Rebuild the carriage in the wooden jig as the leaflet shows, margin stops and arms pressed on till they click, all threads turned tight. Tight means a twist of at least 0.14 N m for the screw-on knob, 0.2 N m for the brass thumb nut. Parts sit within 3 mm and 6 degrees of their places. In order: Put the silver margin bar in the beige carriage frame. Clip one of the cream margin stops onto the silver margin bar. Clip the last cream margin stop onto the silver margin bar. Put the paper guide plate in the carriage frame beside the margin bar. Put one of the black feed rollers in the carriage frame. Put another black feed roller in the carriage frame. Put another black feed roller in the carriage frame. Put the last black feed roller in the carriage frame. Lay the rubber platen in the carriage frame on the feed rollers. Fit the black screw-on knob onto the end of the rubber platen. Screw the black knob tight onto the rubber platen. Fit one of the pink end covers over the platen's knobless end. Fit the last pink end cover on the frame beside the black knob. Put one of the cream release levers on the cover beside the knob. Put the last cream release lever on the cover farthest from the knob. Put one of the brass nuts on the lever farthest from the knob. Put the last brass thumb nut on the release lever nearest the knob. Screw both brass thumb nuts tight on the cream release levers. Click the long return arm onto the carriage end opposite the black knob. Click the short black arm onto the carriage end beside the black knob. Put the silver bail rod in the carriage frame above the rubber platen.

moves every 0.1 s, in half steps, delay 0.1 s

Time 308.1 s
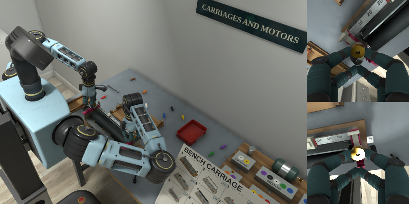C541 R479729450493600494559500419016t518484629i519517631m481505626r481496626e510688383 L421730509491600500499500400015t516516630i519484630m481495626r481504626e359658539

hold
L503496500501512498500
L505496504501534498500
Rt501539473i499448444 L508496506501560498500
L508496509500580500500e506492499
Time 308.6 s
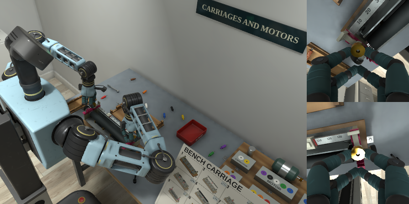C541 R479729450493600494559500419016t518484629i519517631m481505626r481496626e510688383 L421730509491600502487501401016t519516630i519484630m481495626r481504626e358658539

L512496510500592500500t498462474i501549446
L514496509500598500500
L515496504498584499500
L511496499500554497500
L512496492500526497500t502464473i500548451
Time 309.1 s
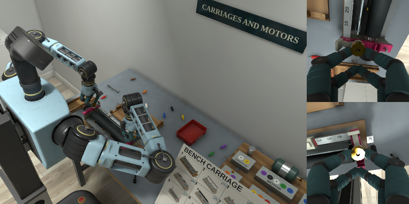C541 R479729450493600494559499419016t519484629i519517631m481505626r481496626e510688383 L422730513492599506436500423012t517514629i519486629m481495626r481504626e359657539

R501496496503502500500t500537474i499447443 Lt504469475i500544455
Rt500535476i499446443 Lt503478484i500542457m500540456r500460457
Lm500541456r500460456
Lt502521510i500486505m500484505r500517505
Rt501536475i499446441 Lt502527509i500482504m500480505r500521505
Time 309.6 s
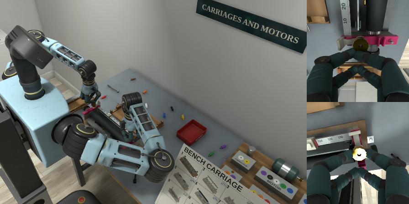C541 R479729451493600494558499419017t518486629i519519631m481505626r481496626e510688382 L422730515493599508428501430000t516498623i519493627m481495626r481504626e358657539

Lt503528508i500482503
Lt504531507i500486502
Lt505533506
Lt505537506i500489502
Lt506540506i500487502
